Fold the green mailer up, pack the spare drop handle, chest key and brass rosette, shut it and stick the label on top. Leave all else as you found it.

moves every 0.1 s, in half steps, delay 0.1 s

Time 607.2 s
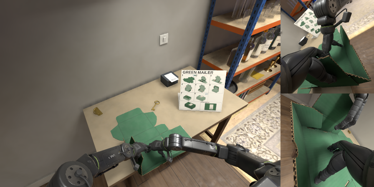C543 R502718349499600501408499538081t512489603i518589604m504590605r489590602l476588586e597682326 L482697338500600500433500426054t512495605i518428605m503428605r490427602l477425592e442600275

L432466465t501486499i500508500m500504500e454498435
L423462460t501501499i500499500m500499500r500499500l500502499e451500426
L420460458m500499500r500495500l500496499e455500423
L421460461t500509500l500496500e457508421
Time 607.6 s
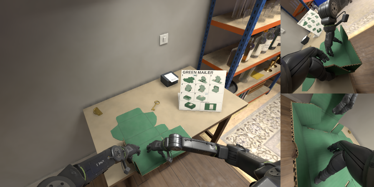C543 R502718349499600501408499538081t512489603i518589604m503590605r489590602l476588586e597682326 L471692332500600501433501425045t513488604i518431605m503429605r490431602l477431592e435598266

L439470470497500501500t500504500e468510438
Rm500500502 L466482483t500501500e482512468
Ll500498500e495506492
L498498499t500499500
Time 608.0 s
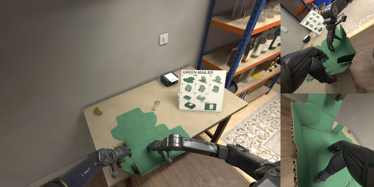C543 R502718348499600501408499538081t512489603i518589604m503590605r489590602l476588586e597682326 L461687327500600500433500425053t513494604i518428605m503428605r490427602l477428592e429599254

hold
hold
L503496503501500498500
L517492513508502495500
Rm501501501 L537482531520504488500e497518507
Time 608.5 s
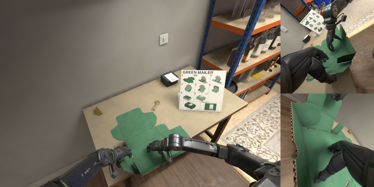C543 R502718348499600501408499538081t512489603i518589604m503590606r489590602l476588586e597682326 L461687328500600500433500425053t513494604i518428605m503428605r490427602l477426592e429599254

L561468553532506482500e494532510
L576450574545504477500e491544512
L580432587556498477500e488558508
L571416594562488477500e486568503
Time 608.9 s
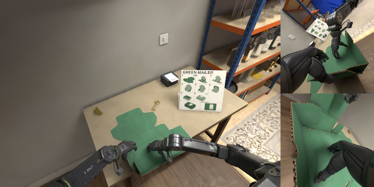C543 R502718349499600501408499538081t512489603i518589604m503590606r489590602l476588586e597682326 L470682336509598516432518429053t513494604i518428605m503428605r490427602l477426592e429603255

Rm501501500 L550406592561478481500e485580501
L521406585554466487500e482590491
Re493498497 L491418569541458494500e485596488
Rm500500501e493502497 L459442544523452502500e486600480
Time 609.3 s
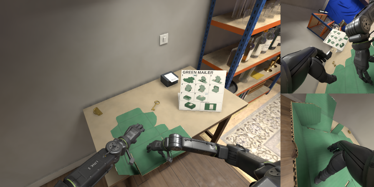C543 R502718349499600501408499538081t512489603i518589604m504590605r489590602l476588586e597681326 L481665355515583554446552435053t513493604i518428605m503428605r490427602l477426592e426616256

L432478515497452507500e490604470
L411518481470456512500e493602463
L409554446448468512500e494592455
Rm500500502 L423572415434486509500e497582452
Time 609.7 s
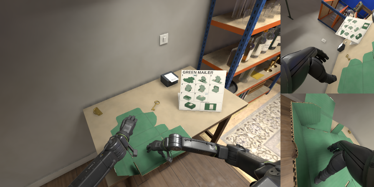C543 R502718349499600501408499538081t512489603i518589604m503590605r489590602l476588586e597682326 L471661358498583555462550423053t513493604i518428605m503428605r490427602l477426592e425629252

L447570394432504504500e500568451
L468556387437520497500e502556451
L485540394446530494500e501542458
L494526410461530491500e504536467
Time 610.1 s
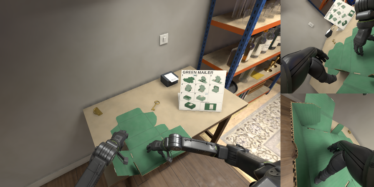C543 R502718349499600501408499538081t512489603i518589604m503590605r489590602l476588586e597682326 L460674341494598520462516409053t513493604i518428605m503428605r490427602l477426592e424641243

L500514434473526492500e503524475
Rm501500501 L501506460483516494500e501514485
hold
hold
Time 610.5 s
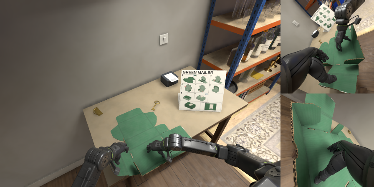C543 R502718348499600501408499538081t512489603i518589604m503590605r489590602l476588586e597682326 L459677328500600502449502414053t513493604i518428605m503428605r490427602l477426592e424645238

hold
hold
R504466500 L525504512t500502500i500498500m500498500r500499500l500499500
R510420502t500501500e497472529 L548510525499496502500m500497500r500498500l500498500
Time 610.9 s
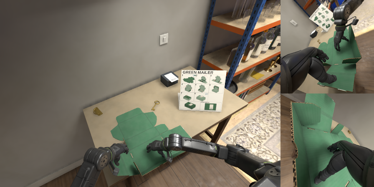C543 R502718349499600501408499538081t512489603i518589604m503590605r489590602l476588586e597682326 L459677327500600500448500415053t513493604i518428605m503428605r490427602l477426592e424645238

R516382504498498499500e511446554 L564514533499494502500t500504500i500496500m500496500r500496500l500497499
R531378497500496504500t500503501i500497501m500497499r500497500l500498501e534428562 L564514533499490502500t500502500i500498500m500498500r500498500
R561414487504490512500e582440538 L563516531500490500500t500505500i500495500m500496500r500495500l500495498
R590454477506484524500t500505501i500495501e627458499 L561518532500488500500t500502500i500498500m500498500r500498500l500497499
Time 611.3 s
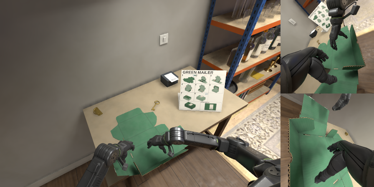C543 R505700349499600500407499537081t512491604i518588605m504588606r490588602l476587586e602672335 L469681333500600499452499413059t512496604i518425605m503425605r490424602l477424591e428649248

R610486470507480531500t500504501i500498501m499501500r500496500l500498501 L559520531500488500500t500506500i500495500m500494500r500494500l499495498
R618498466509478533500t500509502i500497501m499499500r500494500l500496502 L557520530499488502500t500502500i500498500m500498500r500498500l499498499
R617504468509478533500t500502500i500498500m500497500r500498500l500501500 L553524529499490502500t500506500i500494500m500494500r500494500l499495498
R609514473507478531500t500502500i500496500m500495500r500497500l500501500 L548530525500488500500t500502500i500498500m500498500r500498500l500497499
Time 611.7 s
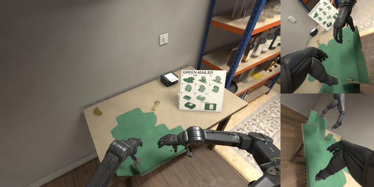C543 R521697345484599504405484528078t512496605i518585606m503588605r490584602l476584588e624667330 L478684338500600498457499410068t512501604i518420605m503420605r490419602l477420590e431652254

R581548495506476530500m500495500l501500500 L546546524500488500500t500506500i500495500m500494500r500494500l500494497
R549576519503478525500t500508501i500498501l500496502 L545562522500486500500t500503500i500498500m500497500r500498500l500497499
R523568528502486516500t501520500i500492501m500495500 L538588519502484501500t500505499i500496499m500495500r500495500l500496498
R509536521t500501500i500499500m500499500 L530606511502482501500t500502499r500498500l500498499
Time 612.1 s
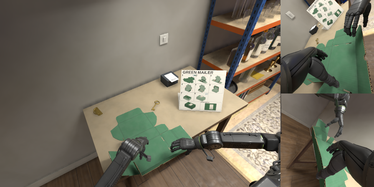C543 R535704343466594504407466513070t512499605i518581606m503582605r490581602l477583588e642655324 L487692342500600498464498407079t512507604i518415605m503415605r490414602l477415588e437657260

R502508505501500503500t500505500i500496500m500497500 L524620505502482501500t500503499i500496499m500496500r500496500l500497498
R501498496t500487499i500505499m500501500 L522616500502484501500
Ri500503499 L514592497502488501500
Rt500492499 L506562496
